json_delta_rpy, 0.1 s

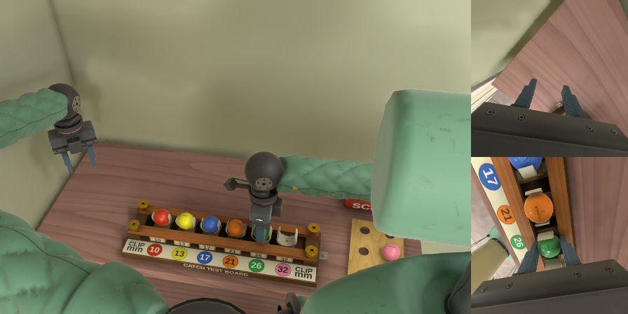R 624 118 65, 0 0 -100, 97 -25 0, 41. L 827 587 139, 0 0 -100, 33 -94 0, 50. Base. Camera -148 223 1022, 74 -4 -67, -6 -100 -1

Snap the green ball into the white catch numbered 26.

{"right": {"grip": 0.29}}
